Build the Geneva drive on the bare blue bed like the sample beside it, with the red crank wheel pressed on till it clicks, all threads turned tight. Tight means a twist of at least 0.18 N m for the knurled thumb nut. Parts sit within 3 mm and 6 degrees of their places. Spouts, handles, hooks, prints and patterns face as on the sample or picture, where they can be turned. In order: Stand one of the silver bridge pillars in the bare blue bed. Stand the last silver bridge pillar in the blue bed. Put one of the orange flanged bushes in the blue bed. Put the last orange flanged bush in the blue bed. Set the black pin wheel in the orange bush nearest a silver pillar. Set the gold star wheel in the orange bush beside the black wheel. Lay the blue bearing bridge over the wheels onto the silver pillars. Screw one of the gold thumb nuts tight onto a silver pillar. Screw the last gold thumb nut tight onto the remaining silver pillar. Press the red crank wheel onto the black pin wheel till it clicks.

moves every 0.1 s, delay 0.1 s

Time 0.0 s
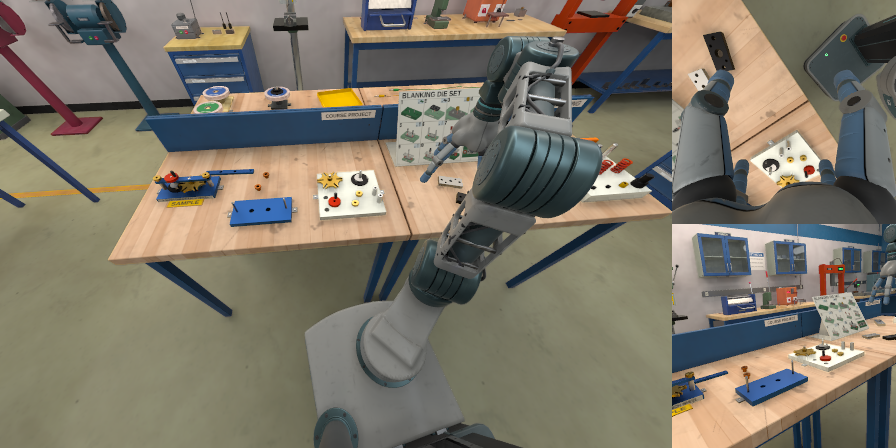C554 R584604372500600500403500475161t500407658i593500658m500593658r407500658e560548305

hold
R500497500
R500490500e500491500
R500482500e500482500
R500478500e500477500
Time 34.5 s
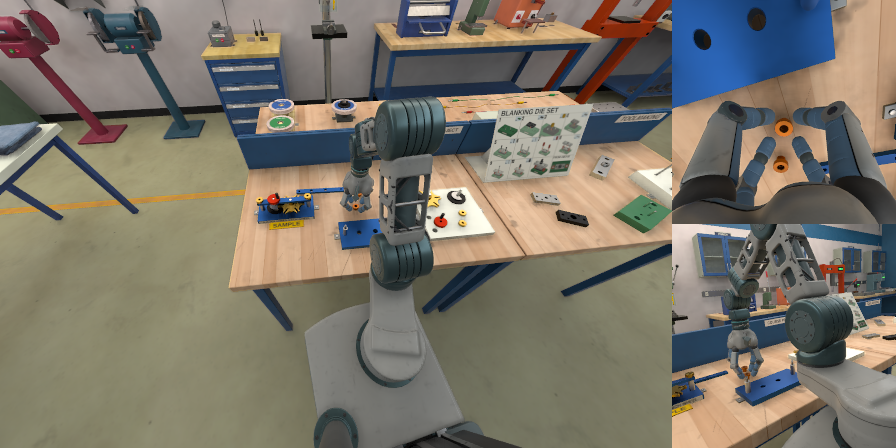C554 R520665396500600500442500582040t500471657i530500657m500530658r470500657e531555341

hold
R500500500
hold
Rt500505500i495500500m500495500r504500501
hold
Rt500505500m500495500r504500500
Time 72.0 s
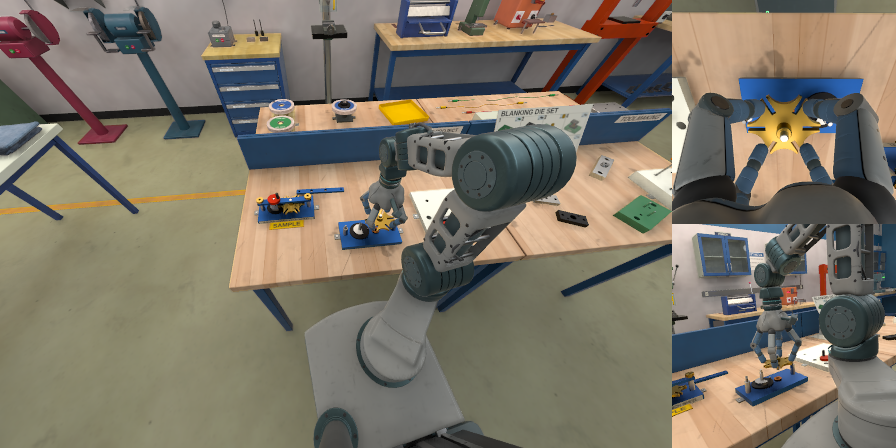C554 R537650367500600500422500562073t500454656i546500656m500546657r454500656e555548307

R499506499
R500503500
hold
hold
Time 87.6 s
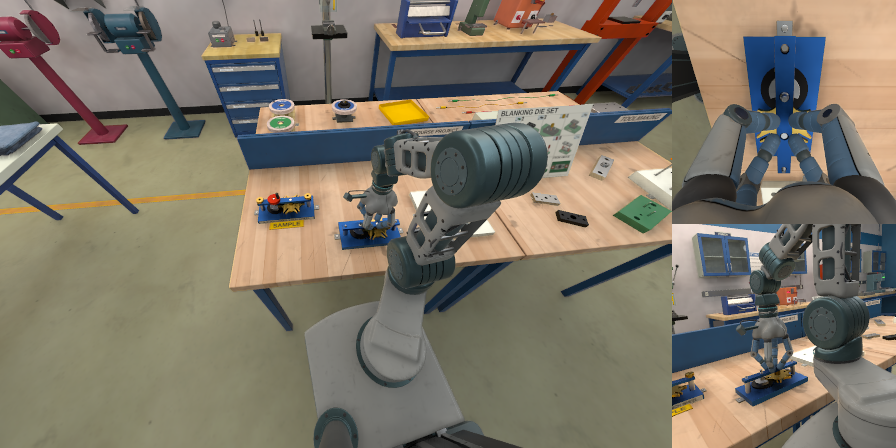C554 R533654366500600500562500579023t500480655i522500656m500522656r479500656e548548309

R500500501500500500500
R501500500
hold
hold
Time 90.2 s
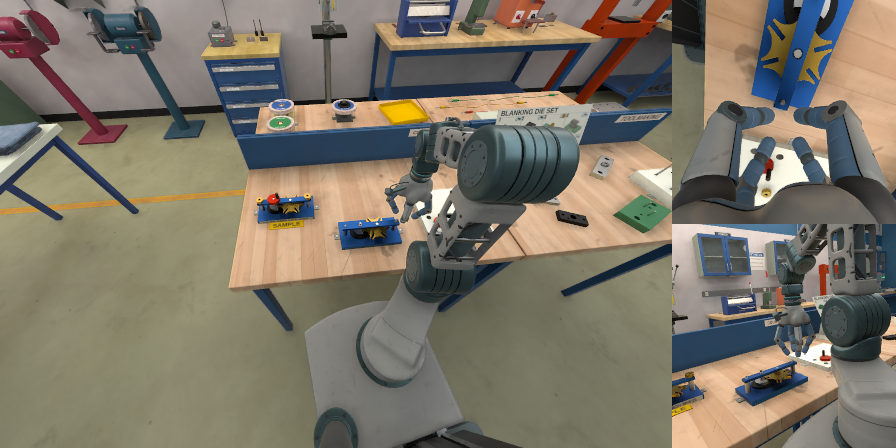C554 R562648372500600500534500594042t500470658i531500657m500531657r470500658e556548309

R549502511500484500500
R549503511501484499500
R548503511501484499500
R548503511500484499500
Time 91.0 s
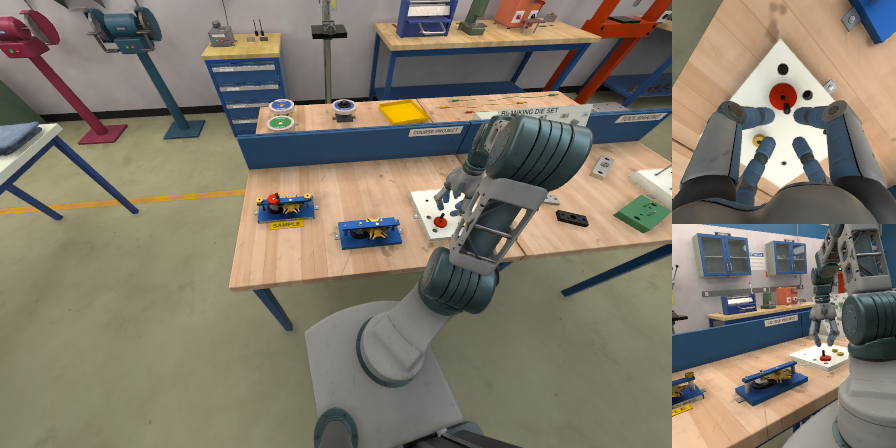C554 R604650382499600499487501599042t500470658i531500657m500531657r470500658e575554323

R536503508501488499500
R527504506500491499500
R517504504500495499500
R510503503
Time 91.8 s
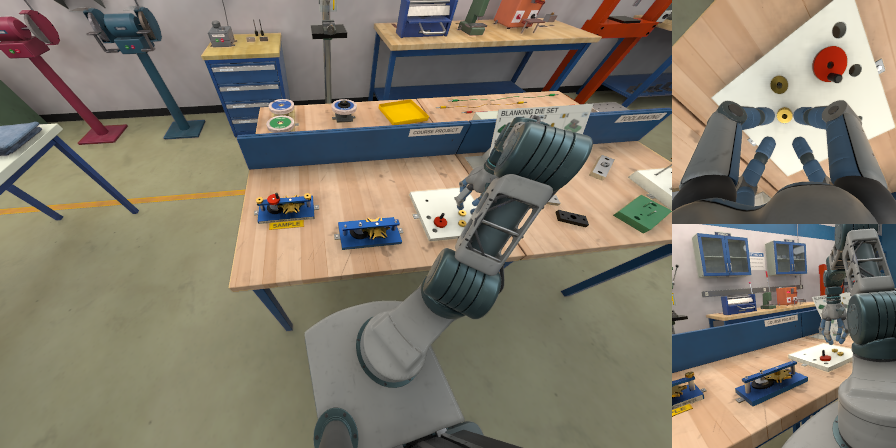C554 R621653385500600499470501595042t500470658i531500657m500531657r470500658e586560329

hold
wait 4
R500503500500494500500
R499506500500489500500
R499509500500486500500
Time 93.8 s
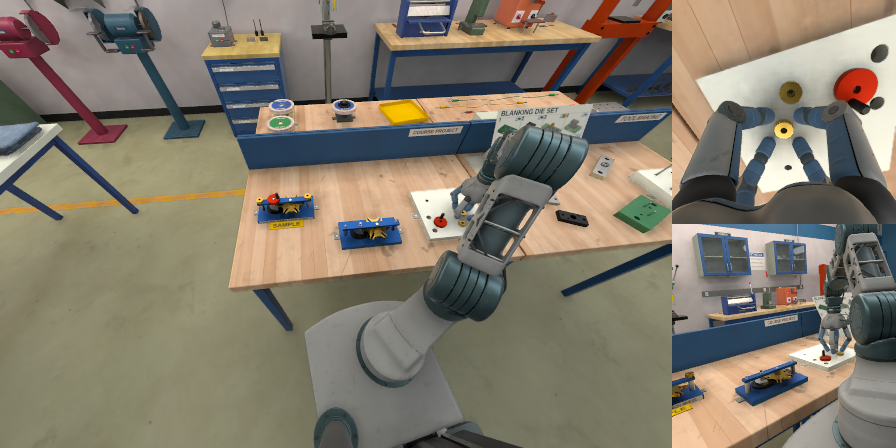C554 R620663385500600500442500581042t500470658i531500657m500531657r470500658e588563331

Rt500505500i496500500m500495500r506500500
hold
Rt500505500i496500500m500495500r506500500
Rt500505500i496500500m500495500r506500500
Rt500505500i496500500m500495500r506500500
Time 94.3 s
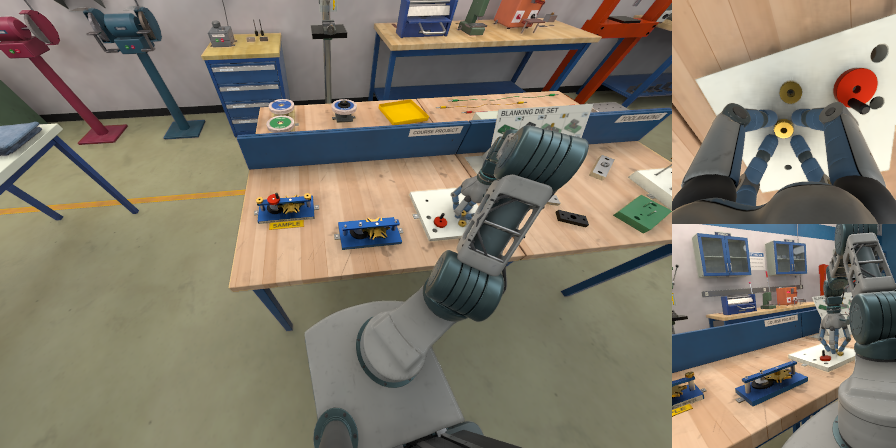C554 R620663385500600500442500581032t500475658i527500657m500526657r475500658e588563331

Rt500505500i496500500m500495500r506500500
Rt500506500i496500500m500495500r506500500
Rt500501500i496500500m500498500r501500500
Rt500502499i499500500m500498499r503500499
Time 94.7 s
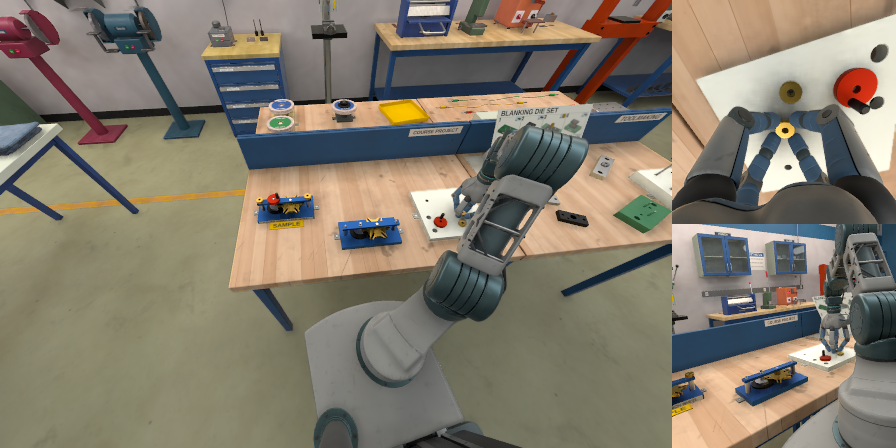C554 R620663385500600500442500581023t500480658i523500658m500522658r481500658e588563331

Rt500507496i491500496m500489495r511500494
Rt500513494i484500492m500482491r519500490
Rt500512494
R500497500t500511495r516500492
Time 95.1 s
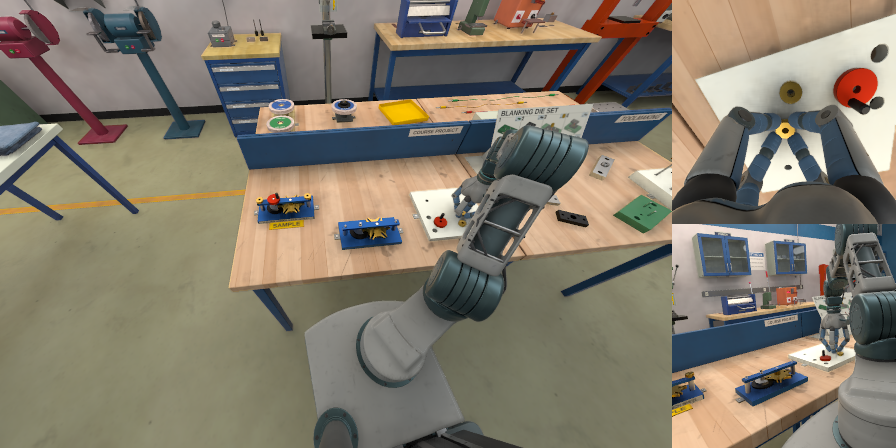C554 R620663385500600500442500581020t500481657i522500657m500520657r482500657e588563331

R500491500e502499495
R497481499500499500500t500510495
R492470497500497501500
R480468497500488500500
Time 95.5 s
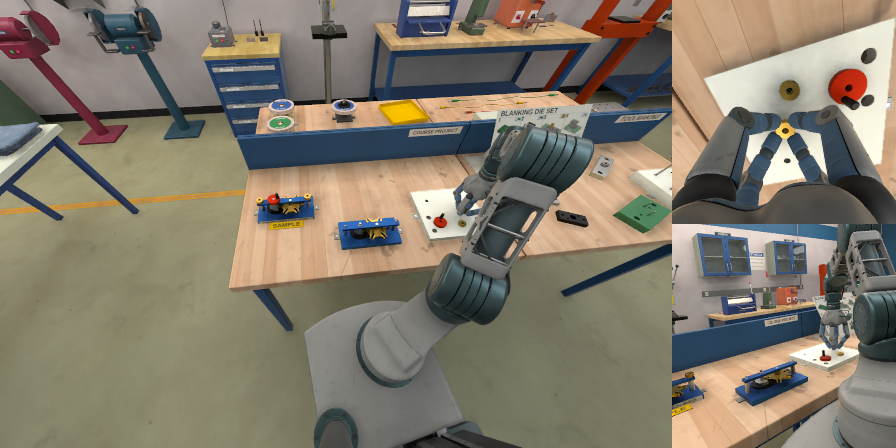C554 R619657385500600500441500581020t500481657i521500657m500520657r482500657e587562329

R464476494500475500500t500511495i484500492m500483491r517500491
R453486491500466500500t500512494i482500491m500480490r519500490
R449493489500463500500t500514493i480500489m500478488r521500488
R448497489499462500500i479500489m500477488r522500488
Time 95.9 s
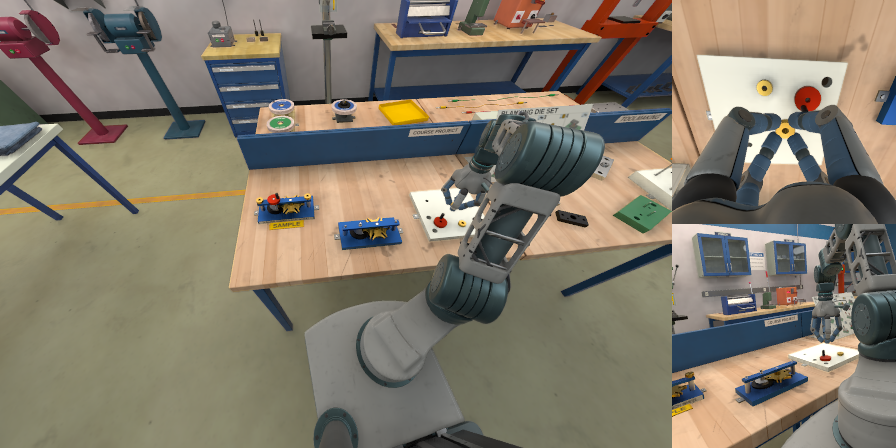C554 R604648382500600501415500553020t500482657i521500657m500520657r482500657e580555321

R448499490499463501500
R447499490500463501500i479500489
R448498489500463501500
R448498489499463500500
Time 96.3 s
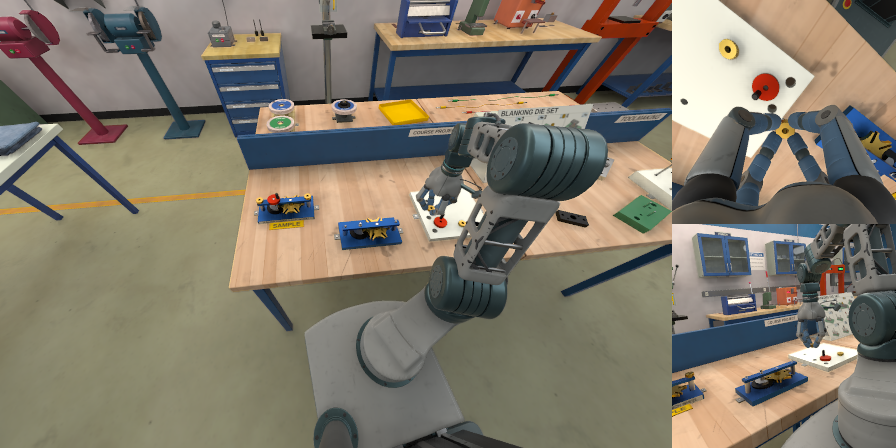C554 R581648377500600501400500499020t500482657i521500657m500520657r482500657e571551314

R448498490499463500500
R447498490500463501500
R448498490500463501500
R448498490500463500500
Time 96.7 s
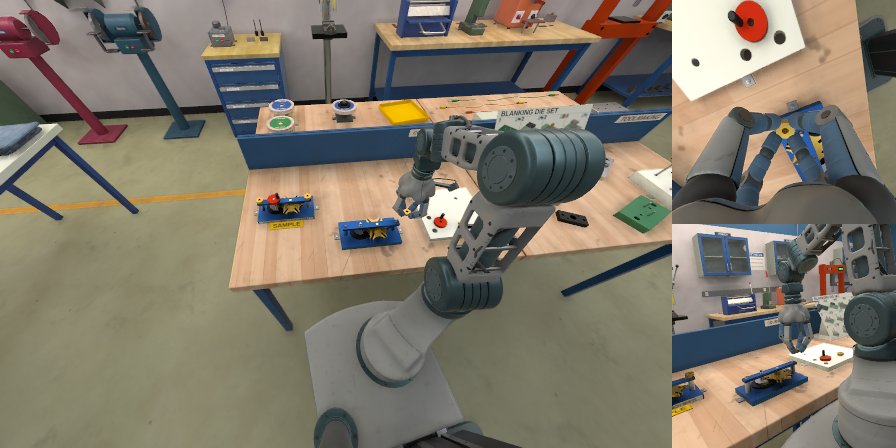C554 R558647373500600501416500446020t500482657i521500657m500520657r482500657e565549309

R448499490499463500500
R448498489499464501500
R448498489500464501500
R448498490500463501500
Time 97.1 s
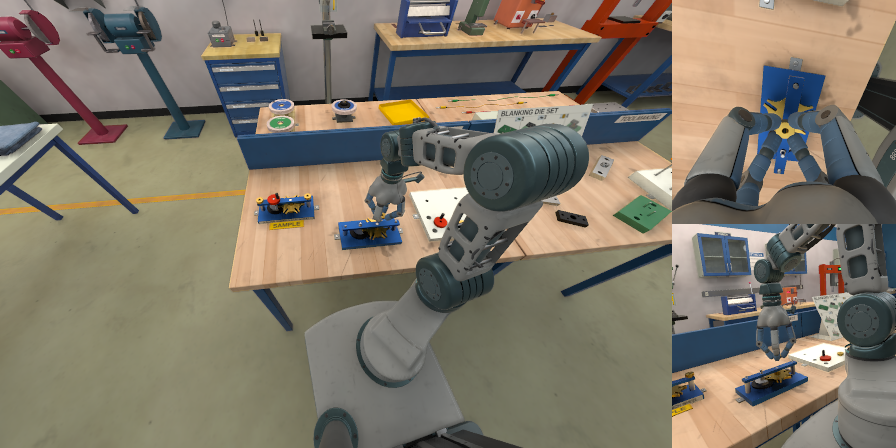C554 R536646368500600500456500410020t500482657i521500657m500520657r482500657e560549308

R448499490500463500500
R454500491500467500500
R462502493500474501500
R474504495500482501500
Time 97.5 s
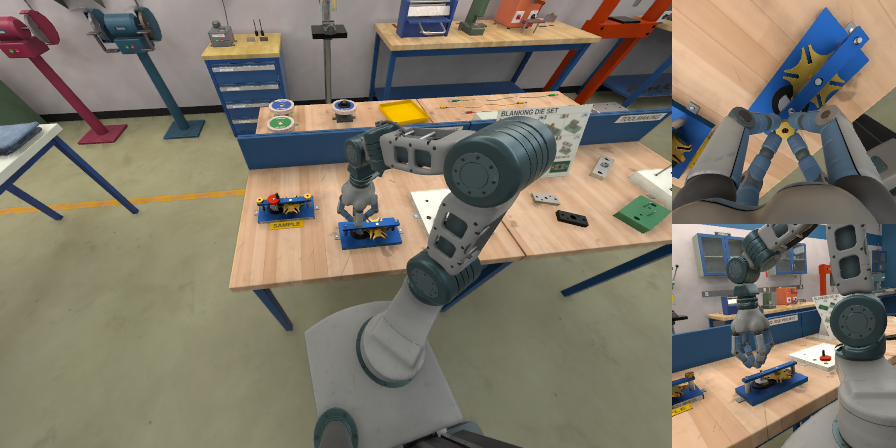C554 R515646364500600500507500400020t500482657i521500657m500520657r482500657e553549311

R484506497500490500500
R492506498500496500500t500512494i482500490m500481489r519500490
R497505499t500510496i485500493m500484492r515500493
hold
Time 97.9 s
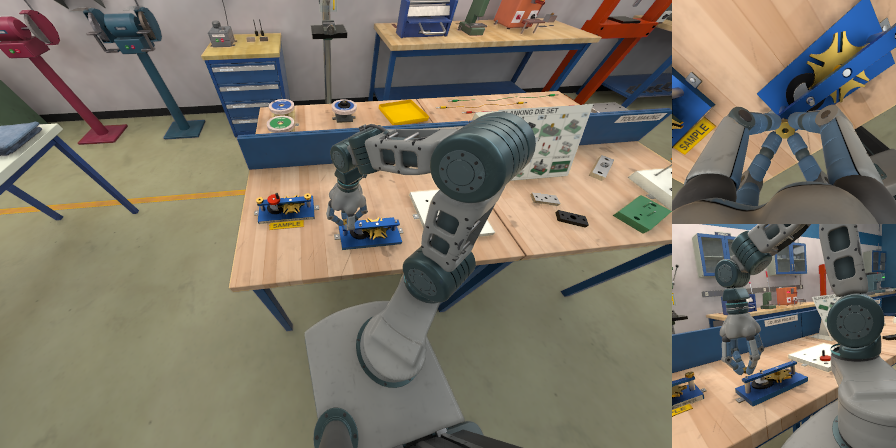C554 R509648363500600500520500402020t500482657i521500657m500520657r482500657e549549314

Rr516500492
Rt500510495
hold
hold
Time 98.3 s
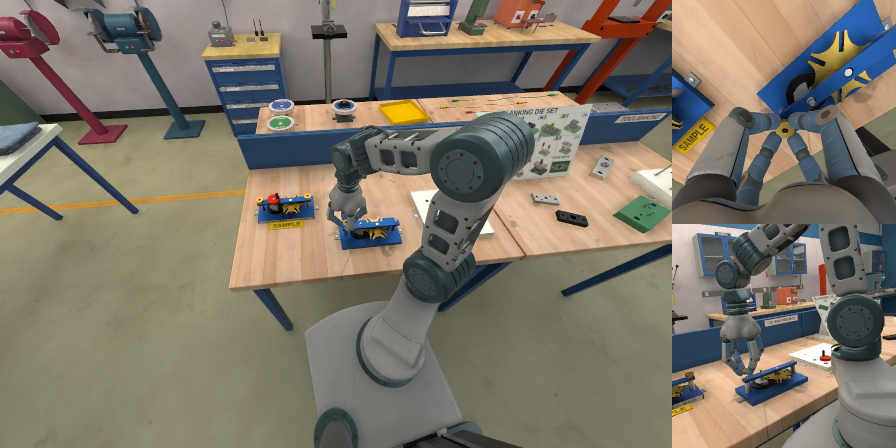C554 R509649363500600500520500402020t500481657i521500657m500520657r482500658e549549314

hold
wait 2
R499502501
R498504501
R499505501
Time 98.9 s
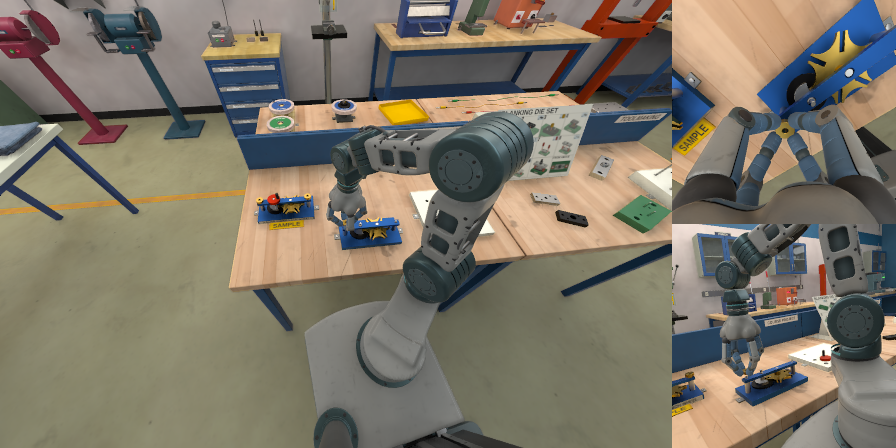C554 R509649363500600500520500402020t500481657i521500657m500520657r482500658e549549314

R500505500
R500504500
R500503500500503500500
R500502500500516500500t500511495i484500492m500483491r517500491
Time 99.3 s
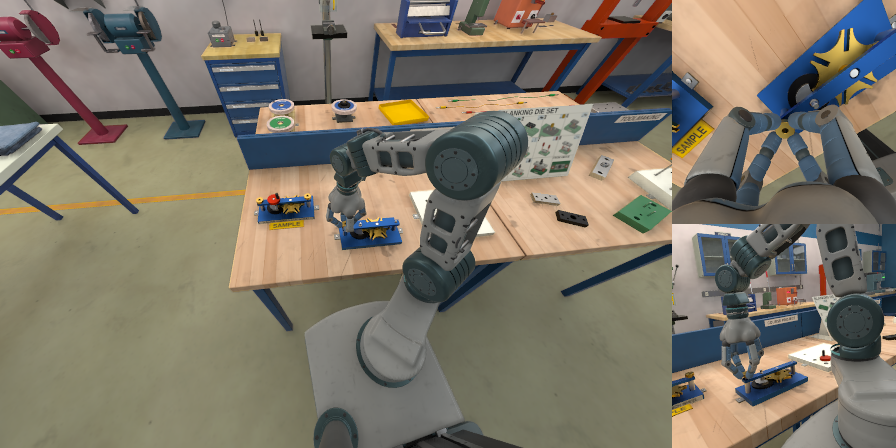C554 R508651363500600500520500402020t500481657i521500657m500520657r482500658e548549315

R500502500500532500500t500512494i482500491m500480490r519500490
R500502500499544500500t500514493i480500489m500478488r521500488
R500502499499550500500i479500489r522500488e501502501
R500501499500552500500
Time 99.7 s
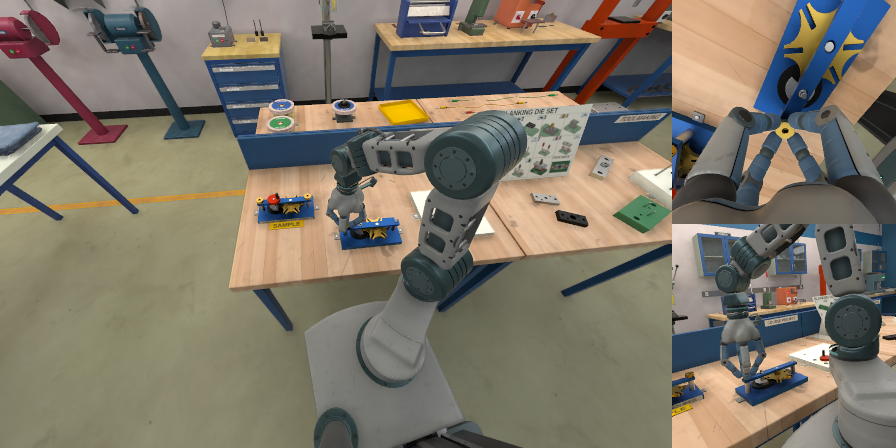C554 R508651363500600500470500405020t500481657i521500657m500520657r483500657e548549315

R500501499500553500500m500478488
R499502499499553500500
R499502499499553500500
R499501498499553500500
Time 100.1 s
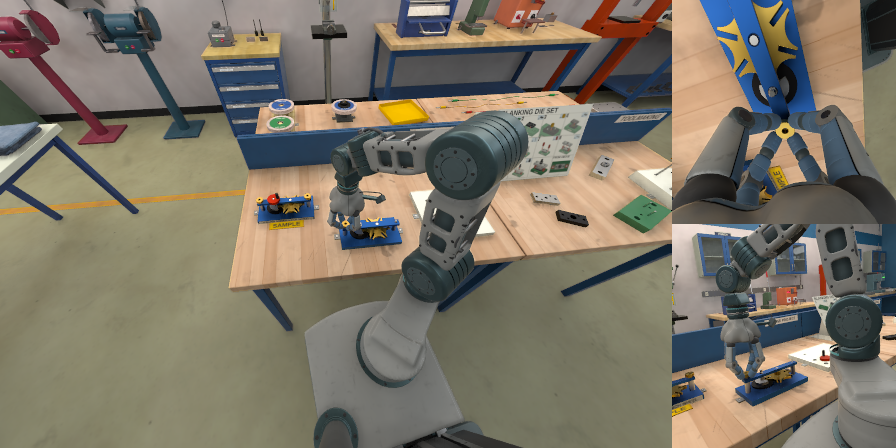C554 R508651364499600500412500453020t500481657i521500657m500520657r483500657e548549315

R499501498499553500500
R498502498500553500500
R498502498500553500500
R498501499499553500500
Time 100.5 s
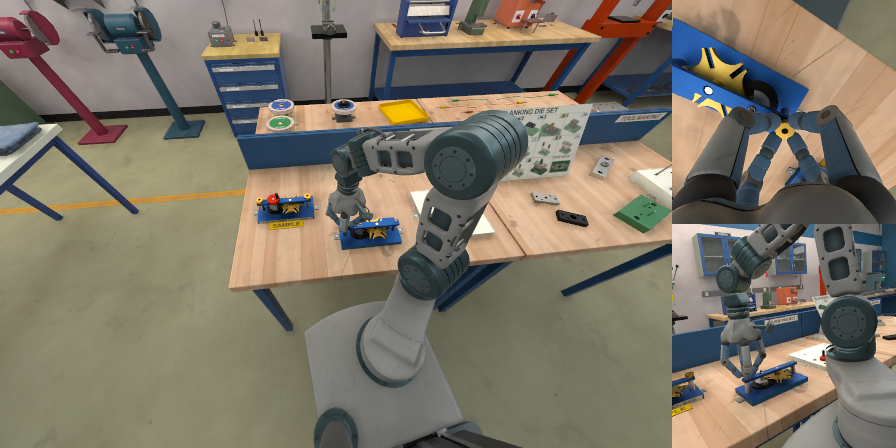C554 R509651363500600501404500529020t500481657i521500657m500520657r482500657e547549315

R498501499499552500500
R497502499500552500500e500501502
R497502499500553500500
R497501499500553501500
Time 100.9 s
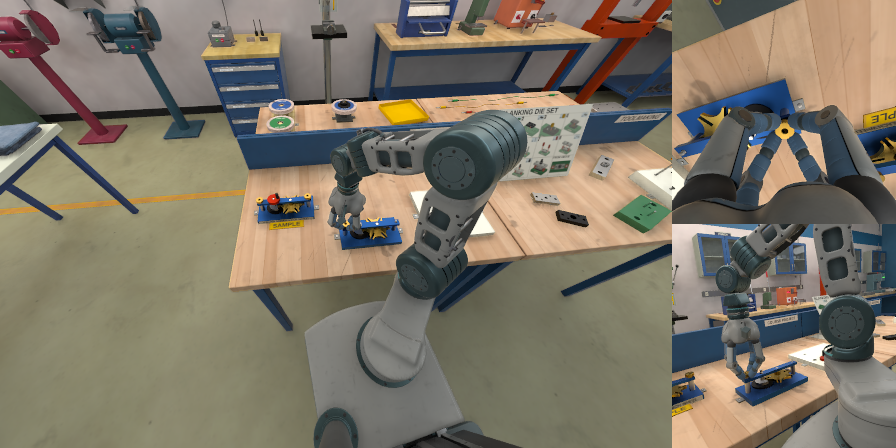C554 R509651363500600500452500588019t500481657i521500657m500520657r482500658e547549315

R497501500500553501500
R497501500500553501500
R497502500500553500500
R497502501500553500500
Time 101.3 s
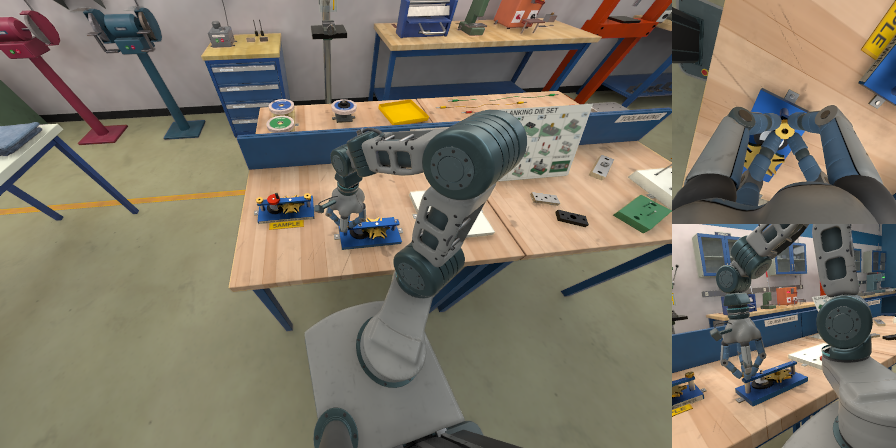C554 R509651363500600500529500596019t500481657i520500656m500520657r482500658e546549315

R498501501500553501500
R498501501500552501500
R498502501500553500500
R498502501500553500500
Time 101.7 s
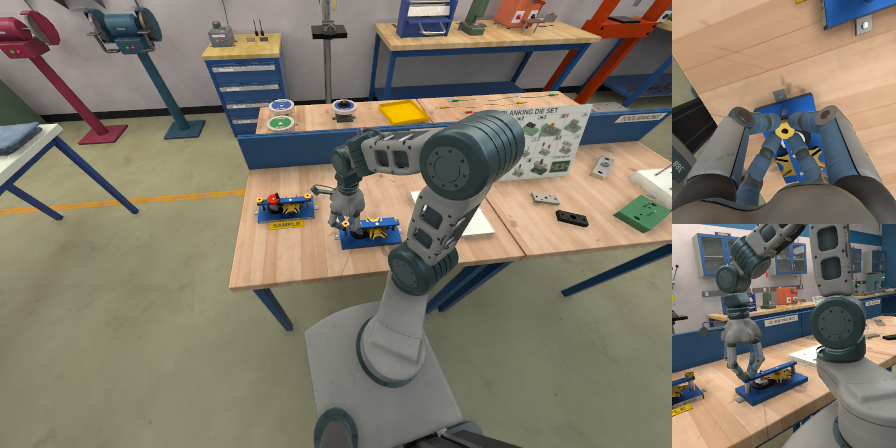C554 R509651363500600499587500548019t500481657i520500656m500520657r482500658e545548314

R498501501500553500500e499500500
R498501501501553500500
R499501501501551500500
R499501501500543500500
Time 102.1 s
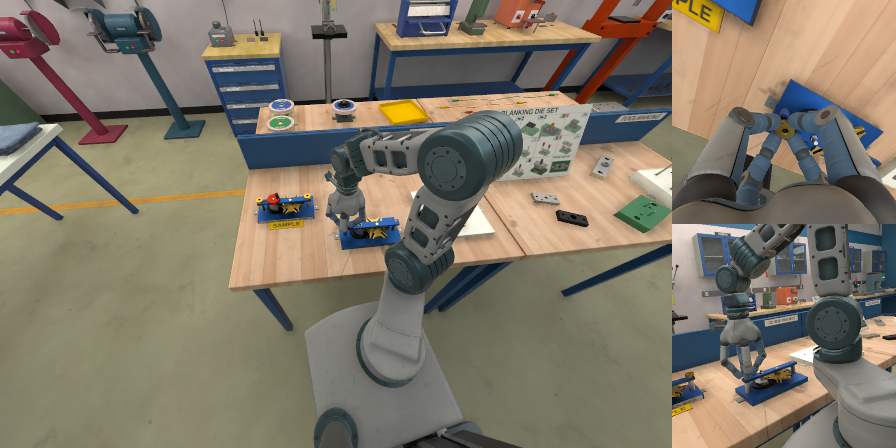C554 R508651363500600500596500473019t500482657i521500657m500520657r482500658e544548314

R499501501500533500500
R499501501500519500500
hold
hold
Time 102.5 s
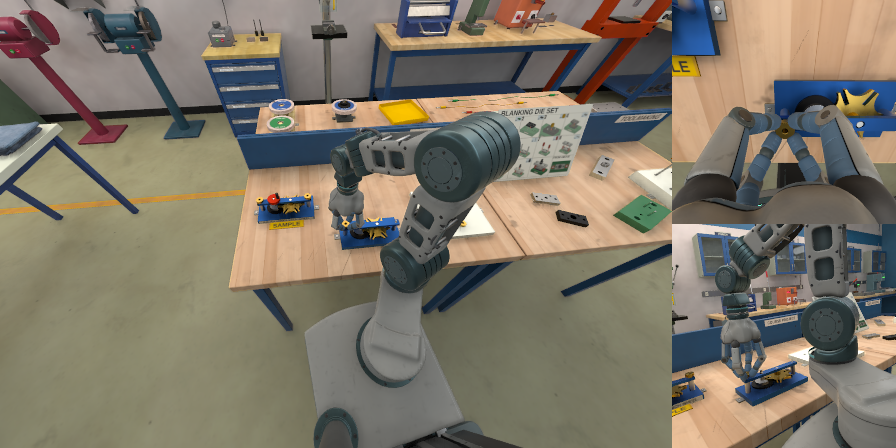C554 R508651363500600499578500438019t500482657i521500657m500520657r482500658e543548313

hold
R500500500
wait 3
R500501501500496500500t500508496i487500494m499486493r514500493
R500502501500491500500t500501499i498500499m500498499r502500499
R500501501500482500500t500498500i502500500m500502500r498500500
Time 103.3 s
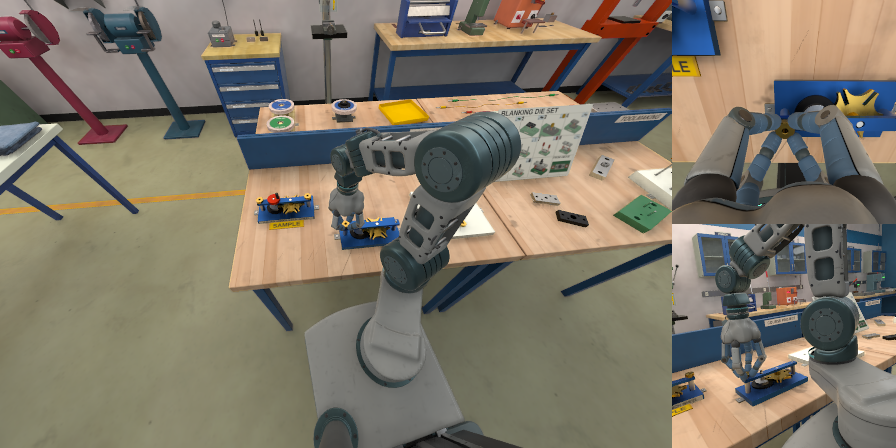C554 R508651363500600500579500439020t500481657i521500657m500520657r482500658e543548313

R500501501500471500500t500496500i504500500m500504500r496500500
R500501500500459500500t500493500i506500500m500506500r492500500
R500501500501450500500t500493500i507500500m500506500r491500499
R500500500500447500500t500496500i502500500m500503500r494500499
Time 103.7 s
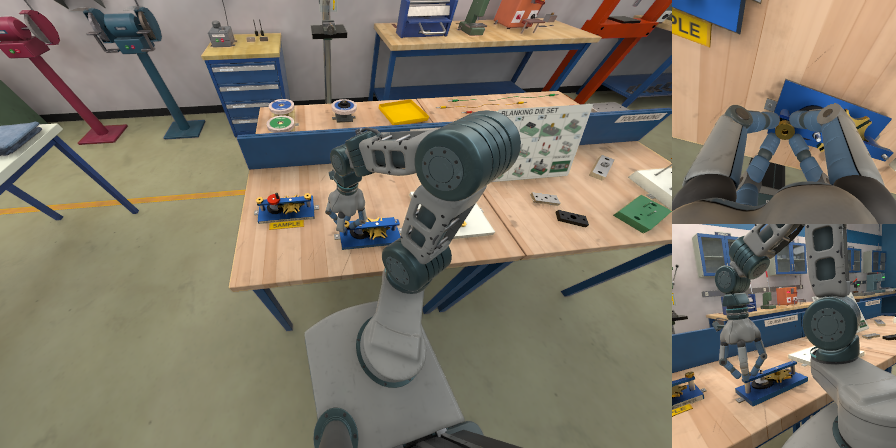C554 R508652363500600499597500476028t500477657i524500657m500524657r478500658e544548313

R500500500500446500500r498500499
R500500500500445501500r501500500
R500500500500446501500
R500500500500446500500
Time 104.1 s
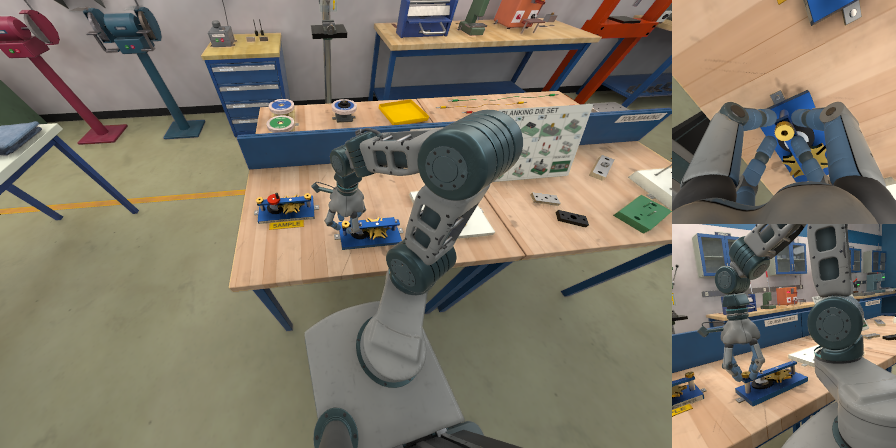C554 R508652363500600500585500553036t500473657i527500657m500527657r472500657e545548314

R500500500500446500500
R500499500500446500500
R501499500500445500500i500500501
R500500500500445500500
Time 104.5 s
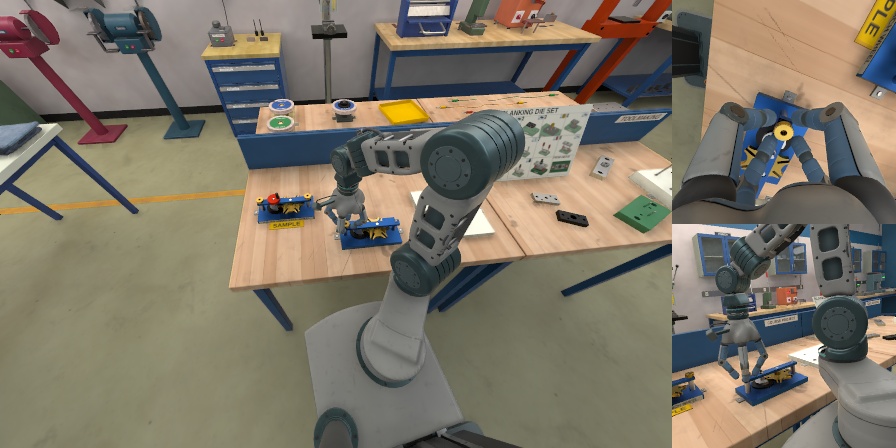C554 R508652363500600500521500598036t500473657i527500657m500527657r473500657e546548314

R500500500500446500500
R500500500500446500500
R500500500500446500500
R500500500500446500500
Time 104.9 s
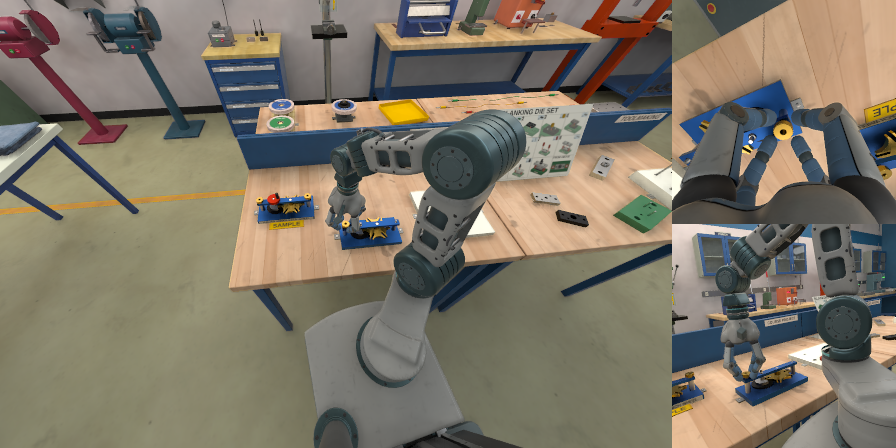C554 R508651363500600500443500582036t500473657i527500658m500527657r473500657e546549315

R500500500500446500500
R500500500500446500500
R501500500500445500500
R500499500500445500500
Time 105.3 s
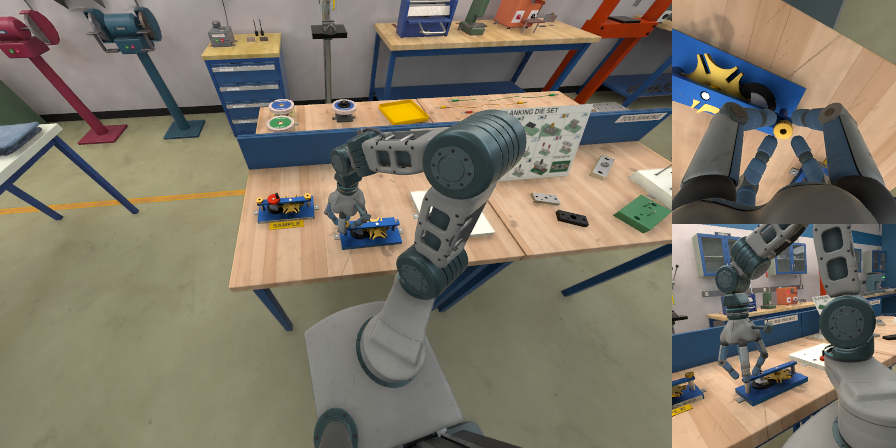C554 R509652363500600500401500516036t500473657i527500658m500527657r473500657e547549315

R500499500500446500500
R500500500500446500500
R500500500500446500500
R500500500501446501500
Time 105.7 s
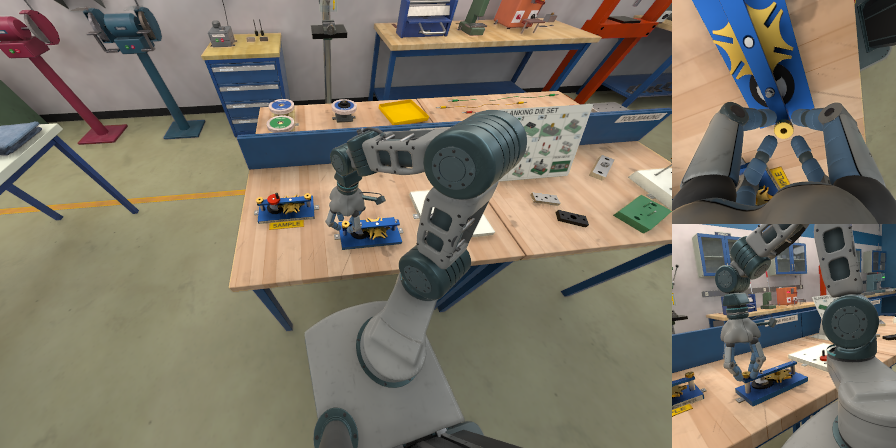C554 R509651363500600499420500439036t500473657i527500658m500527657r473500657e547549315

R500500500501446501500
R501500500500446500500
R500500500500447500500
R500500500500455500500
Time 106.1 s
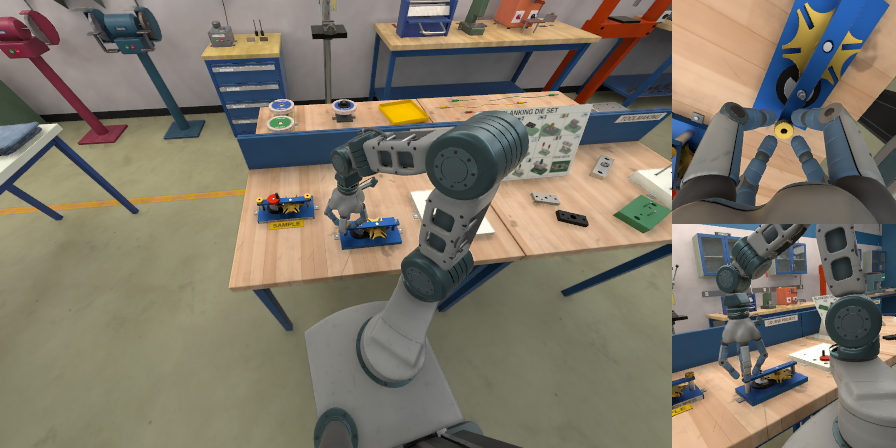C554 R509651363500600500488500401036t500473657i527500658m500527657r473500657e548549315

R500499500500467500500
R500499500500482500500
R500500500
hold
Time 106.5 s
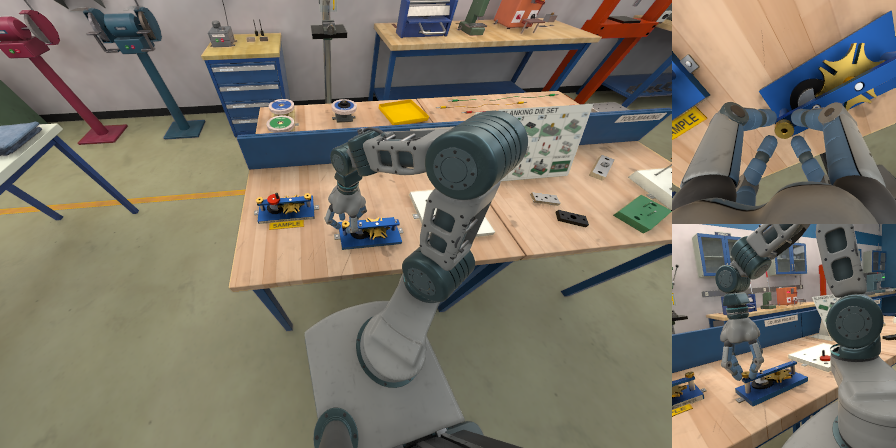C554 R509651363500600499538499407036t500473657i527500658m500527657r473500657e548549315

hold
R500500500500502500500t500504500i494500500m500495500r504500500
R500500500500505500500
R500500500500512500500t500504500r504500500
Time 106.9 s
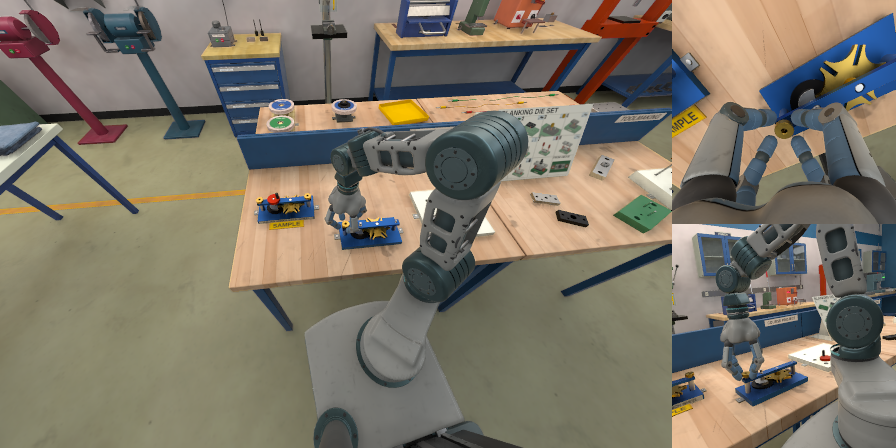C554 R509651363500600499537500407034t500474657i526500658m500527657r474500657e548549315

R500500500500522500500t500504500i494500499m500495500r504500500
R500500500500536500500t500504500i494500499m500495500r504500500
R500500500500548500500t500504500i499500499m500495500r504500500e502502500
R500500500500554500500t500499500i498500499m500499499r501500500
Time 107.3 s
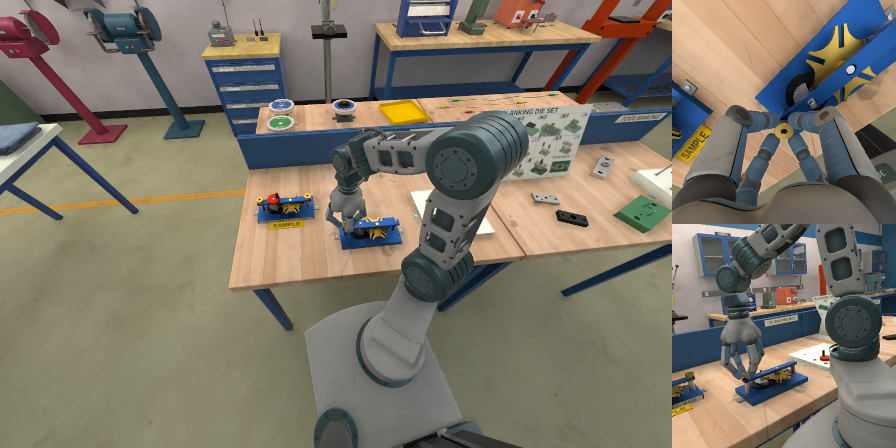C554 R509651363500600500505500400023t500479657i520500658m500521658r479500657e548549315

R500500499500555500500t500503498i491500496m500492496r506500497
R499501500500556500500t500508496i485500493m500486493r513500493
R500500500500556500500t500511494i482500491m500483491r517500491
R500500500499555500500t500510495m500484492r515500492
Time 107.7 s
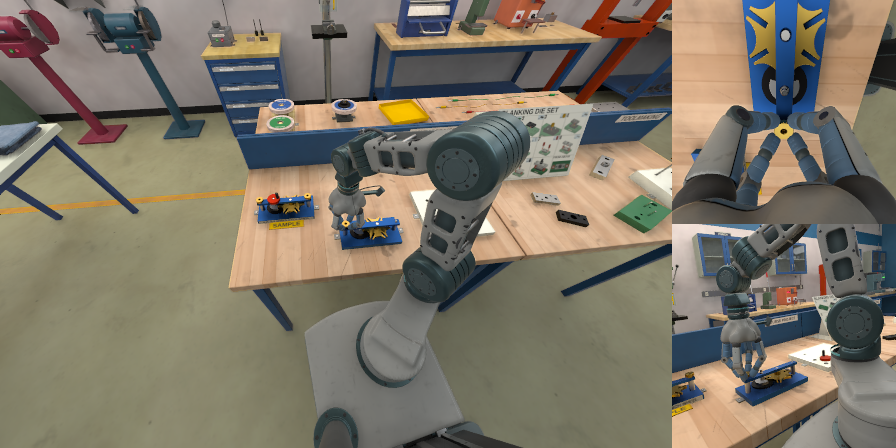C554 R509651363500600500431500427021t500480657i520500657m500520657r480500657e548549315

R500500500499555500500
R500499500500556500500t500509496
R500499500500556500500
R500499500500555500500
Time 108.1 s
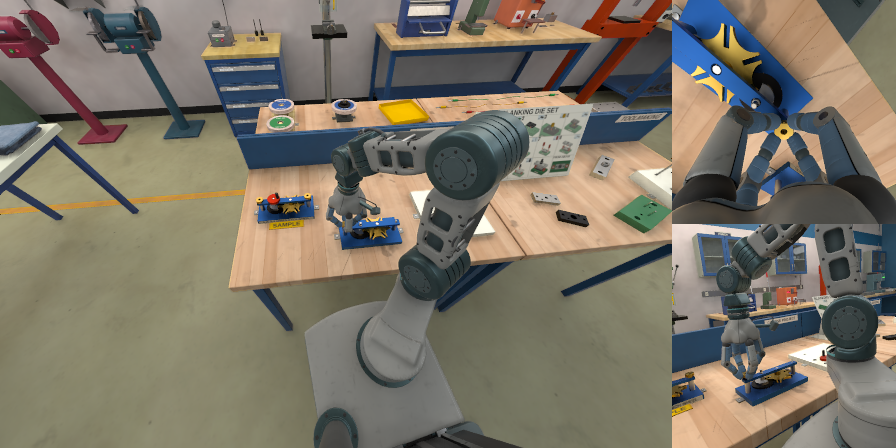C554 R509651363499600500400499501020t500481656i519500657m500519657r480500657e548549315

R500500500499555500500e500500502
R500500500499555500500
R500499500500555500500
R500499500500556500500
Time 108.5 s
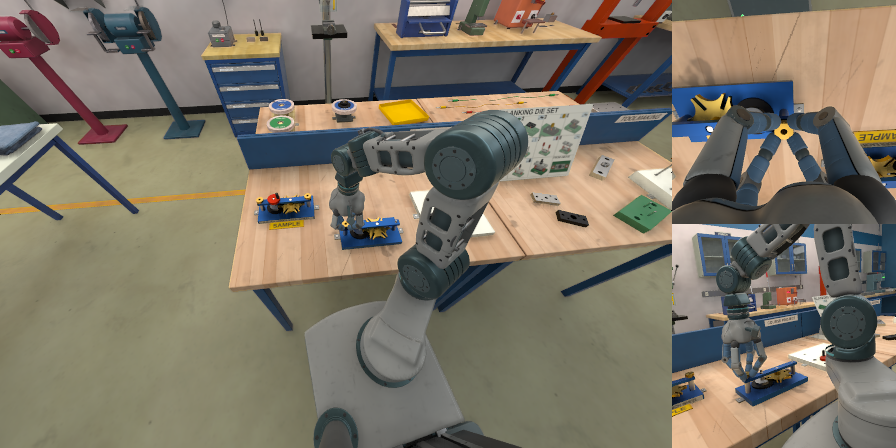C554 R509652363499600500433500574020t500481656i519500657m500519657r480500657e547549315

R500500500500556500500
R500500500500555500500
R500499500500555500500
R500499500499555500500
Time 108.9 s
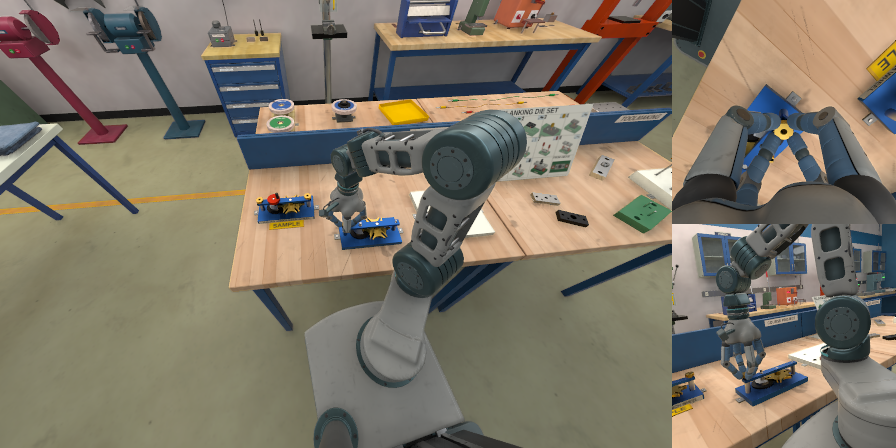C554 R509652363500600500508500600020t500481656i519500657m500519657r480500657e546548314

R500499500499556500500e500500501
R500499500500556500500
R500499500500555500500
R500500500500555500500
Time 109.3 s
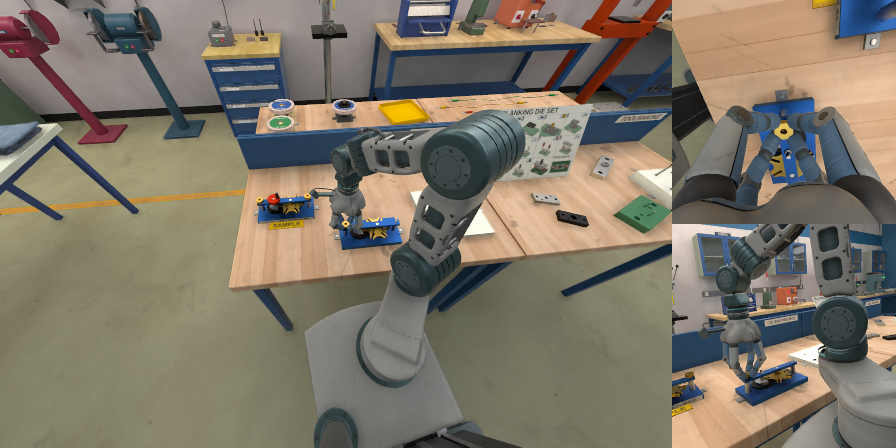C554 R509652363500600500579500561020t500480656i519500657m500519657r480500657e545548314

R500500500500555500500
R500499500500556500500
R500499500500554500500
R500500499500545500500
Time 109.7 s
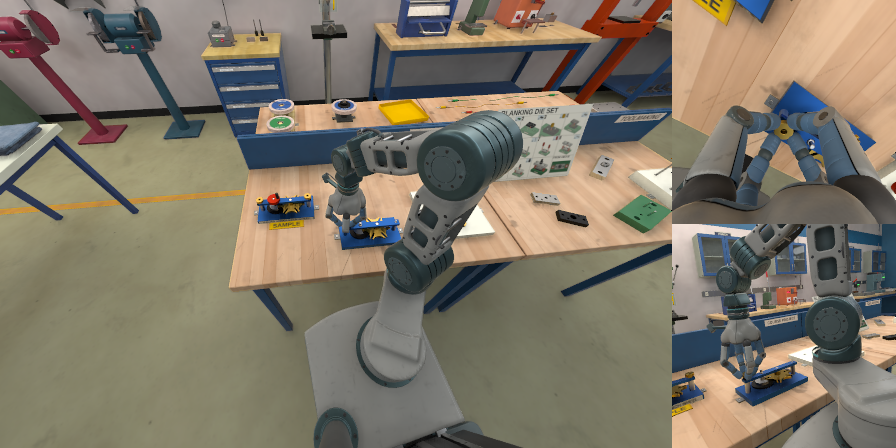C554 R509652363500600500599500484020t500481656i519500657m500519657r480500657e544548313

R500499500500533500500
R500499500500518500500e501500501
hold
R500499500500501500500t500507497i485500493m501487494r513500494
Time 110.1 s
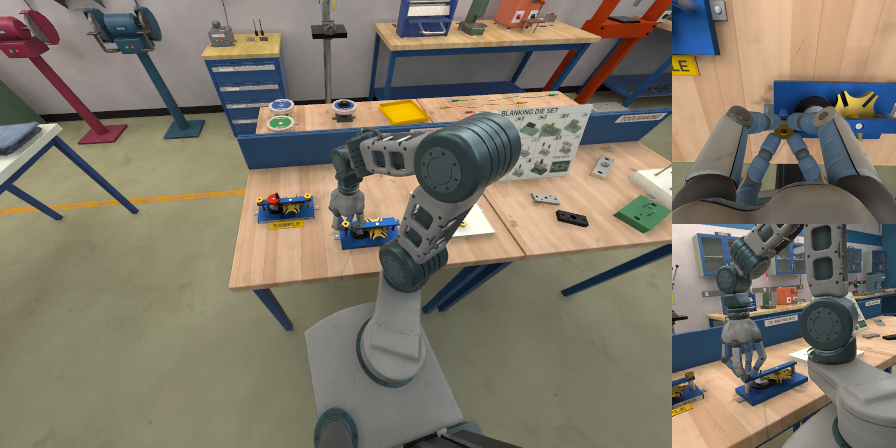C554 R509652363500600500578500438020t500481656i519500657m500519657r480500657e543548312

Rt500505498i488500494m501489495r510500495
Rm501489495
R500500500500499500500t500504499i491500496m501492497r508500497
R499500500500496500500t500502499i497500499m500497499r503500499
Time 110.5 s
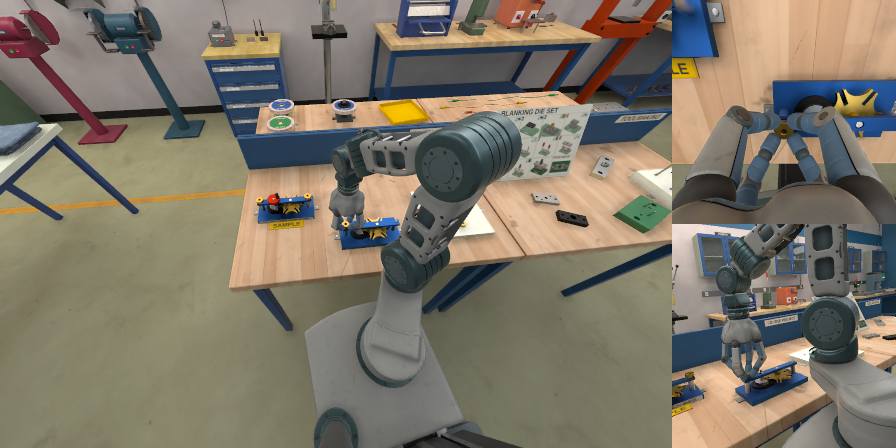C554 R509652363500600500578500437021t500480657i519500657m500520657r480500657e543548313

R499499500500491500500t500499500i501500500m500501500r499500500
R500500500500482500500t500497500i503500500m500503500r497500500
R500500500500472500500t500495500i504500500m500504500r495500500
R500500500500459500500
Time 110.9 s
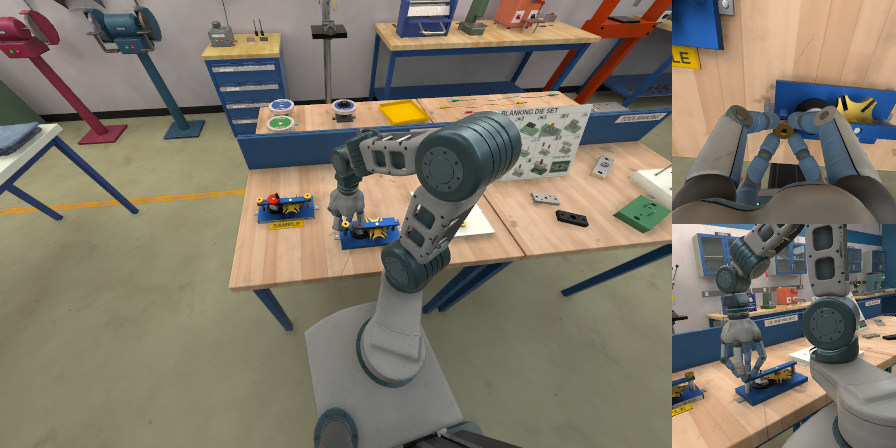C554 R509652363500600500586500449024t500479657i521500658m500522658r478500657e543548313

R500500500500450500500i504500500m500503500
R500500500500447500500i503500500m500503500
R500500500500446500500t500499500r499500500
R500500500500446500500
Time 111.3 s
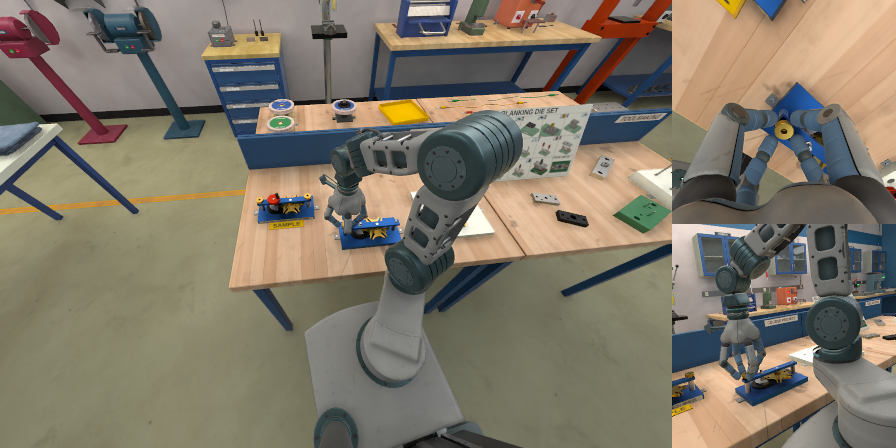C554 R509652363500600500599500515032t500475657i525500658m500525658r474500657e544548314

R500500500500446500500t500499501i501500500
R500500500500445500500
R500500500500445500500
R500500500500446500500r499500500
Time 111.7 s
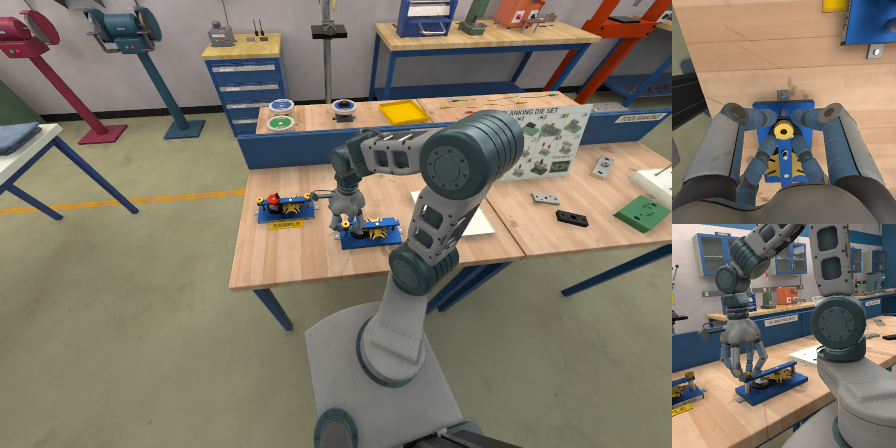C554 R509652363500600500557500582034t500473658i527500658m500527658r474500657e545548314

R500500500500446500500
R500500500500446500500
R501500500500446500500
R500500500500446500500
